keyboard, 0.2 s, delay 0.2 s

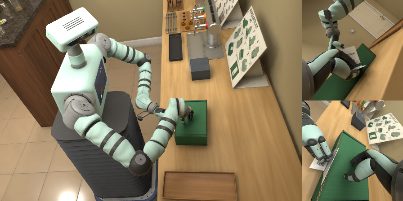R -12 1026 840, -6 99 -10, 54 12 84, 35, tips 12 18 105, 16 68 106, 3 64 107. L -88 1076 866, 53 74 -41, -59 67 46, 9, tips 14 -28 102, 17 -50 104, 4 -50 104. Base. Camera 1116, -13 71 70, 98 18 0

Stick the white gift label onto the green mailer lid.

R> a14 w2 x5 index 1 -1 0 L> z6 middle -1 1 0
